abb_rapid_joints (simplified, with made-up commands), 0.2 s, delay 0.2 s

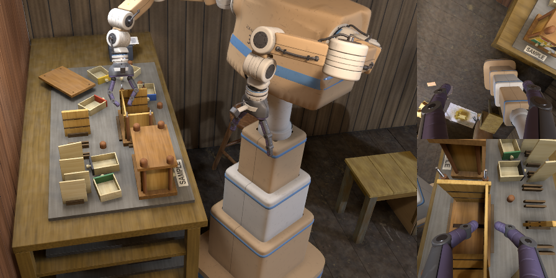R joints 69 74 -92 88 -46 16 134, 394 -421 136, 26 43 -87, 87 -48 2, 28, tips 0 -23 146, 0 22 147. L joints 115 26 -100 110 -84 21 -97, 360 195 322, 0 0 -100, 0 -100 0, 126, tips 0 75 146, 0 -74 147. Torso joints 651. Base. Camera 1243 956 1205, -54 -58 -61, -75 66 4
T_ROB_R: MoveAbsJ [69.1,73.6,-92.0,87.6,-46.2,16.3,133.9], v10, fine, tool0;
T_ROB_R: g_MoveTo 28.2;
T_ROB_R: Set_thumb [0.0,-23.1,145.8];
T_ROB_R: Set_index [0.0,21.8,146.6];
T_ROB_L: MoveAbsJ [114.8,26.4,-99.9,109.7,-83.7,21.1,-97.4], v10, fine, tool0;
T_ROB_L: g_MoveTo 126.1;
T_ROB_L: Set_thumb [0.0,74.6,146.0];
T_ROB_L: Set_index [0.0,-74.1,146.5];
Set_torso [651.4];
Set_base [0.0,0.0,0.0];

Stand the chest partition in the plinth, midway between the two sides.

T_ROB_R: MoveAbsJ [75.6,75.0,-89.7,91.9,-54.9,13.2,128.9], v150, fine, tool0;
T_ROB_R: Set_thumb [0.0,-23.6,145.7];
T_ROB_R: Set_index [0.0,22.5,146.5];
T_ROB_L: MoveAbsJ [114.8,26.4,-99.9,109.7,-83.7,21.0,-97.4], v10, fine, tool0;
